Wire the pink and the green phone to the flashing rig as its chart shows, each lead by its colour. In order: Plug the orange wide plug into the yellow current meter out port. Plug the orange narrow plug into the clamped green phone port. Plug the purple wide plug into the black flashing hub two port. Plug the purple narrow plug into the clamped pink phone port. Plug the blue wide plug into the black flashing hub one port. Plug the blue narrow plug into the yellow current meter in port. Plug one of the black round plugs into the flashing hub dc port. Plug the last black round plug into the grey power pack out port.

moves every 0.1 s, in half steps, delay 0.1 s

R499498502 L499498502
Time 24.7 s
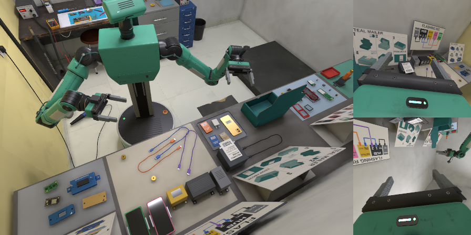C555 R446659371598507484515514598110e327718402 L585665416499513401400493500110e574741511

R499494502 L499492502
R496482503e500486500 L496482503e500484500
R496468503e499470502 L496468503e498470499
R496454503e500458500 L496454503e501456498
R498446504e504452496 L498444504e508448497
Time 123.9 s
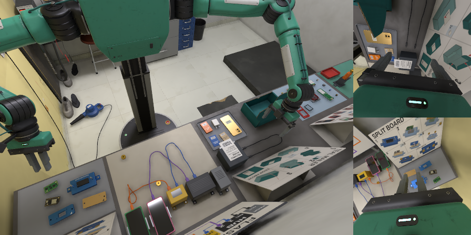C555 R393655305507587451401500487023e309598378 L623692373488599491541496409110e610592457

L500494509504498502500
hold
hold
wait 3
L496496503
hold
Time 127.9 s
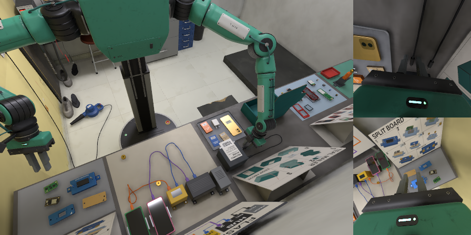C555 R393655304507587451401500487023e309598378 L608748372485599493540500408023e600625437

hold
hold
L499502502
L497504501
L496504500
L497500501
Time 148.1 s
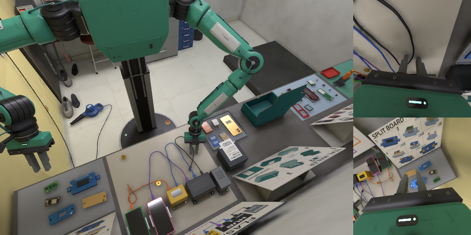C555 R393655304507587451401500487023e309599378 L531748361501588452600500502022e588635422

hold
L501502503501500503478
hold
L501502503500500500500
hold
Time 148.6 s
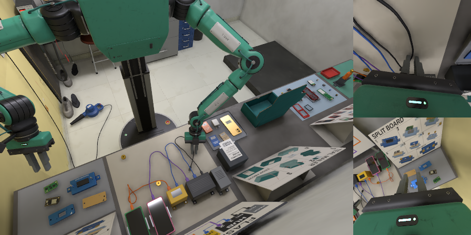C555 R393655304507587451401500487023e309599378 L531748361501588453600500502003e588635422

hold
L497502505
L503496513499494502500
L509492522501488503500
L512492521500478500500
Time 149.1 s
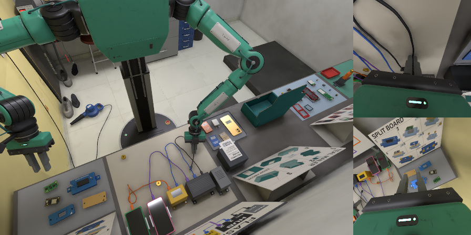C555 R393656304507587451401500487023e309599378 L532748363502588453600500505002e589636423

L511494519500470500500
L510496516500466500500
L509498513500466500500e494516504
L509498513500466500500e491516500
L508498515500464500500e492518503
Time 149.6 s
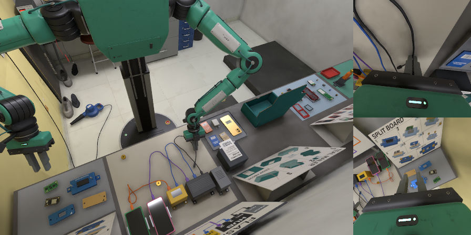C555 R393655304507587451401500487023e309599378 L534747367515588455595501532002e589639427

L510498516500464500500e491518504
L510500516500468500500
L511502519500480500500
L512506521500490500518
L508504515
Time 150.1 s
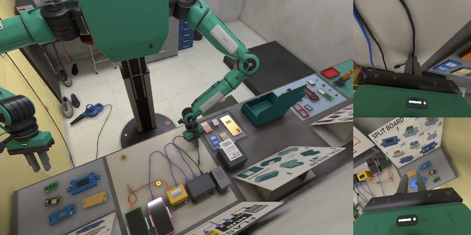C555 R393655304507587451401500487023e309599378 L536747371526588461583501555002e588644429

hold
hold
L499496502
L501482503
L501464503
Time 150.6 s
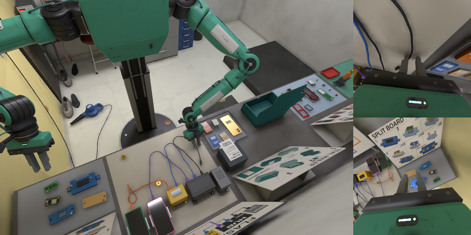C555 R393655304507587451401500487023e309599378 L537747372526588461583501556020e588644431

L501456503e513476497
L501460503
L502476501
hold
hold
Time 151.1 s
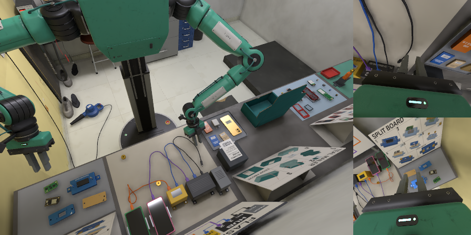C555 R393655304507587451401500487023e309599378 L537739372526588461583501556020e591639431

hold
hold
L501480498498506499507
L501462489498512499500
L506458470498522499500
L510470449498530499500e510458480
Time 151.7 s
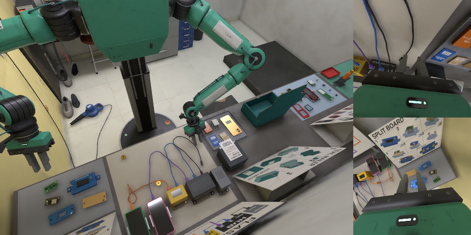C555 R393655304507587451401500487023e309599378 L537735371525588459585501552027e593637431

L512488435498534499500e501464471
L510504431498536499500e495476471
L508522439498534499500e489488472
L507534450498532499500
L506540465498522499500
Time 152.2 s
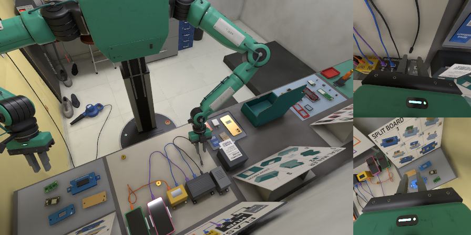C555 R393655304507587451401500487023e309599378 L540734355512587453597500525027e593630425

L505538480500512500500
L501522494
L501506498
hold
L501498503
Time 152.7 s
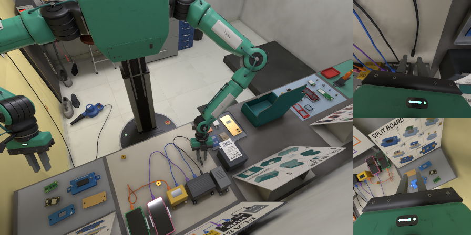C555 R393655304507587451401500487023e309599378 L540742349507587451599500514027e590632422

hold
hold
L503518495498500499496
L506536487
L504538491e480520486
L504526496
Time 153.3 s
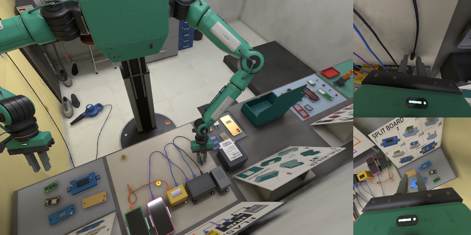C555 R393655304507587451401500487023e309599378 L541747347507587451599500514023e588635421

L502514501
L503502499
L500502500
hold
hold
hold
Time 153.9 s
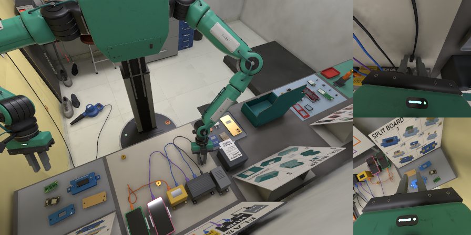C555 R393655304507587451401500487023e309599378 L541748347507587451599500514023e587636420

L501500503
L501502503
L500504504
L500504504502500501500
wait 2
L500502504
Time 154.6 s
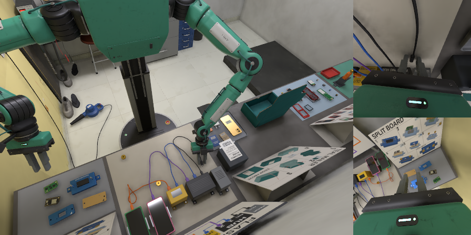C555 R393655304507587451401500487023e309599378 L541748347507587451599499514023e586636420

L500500504500500500477
hold
L500500504
hold
L501496503
L501474503499496502500
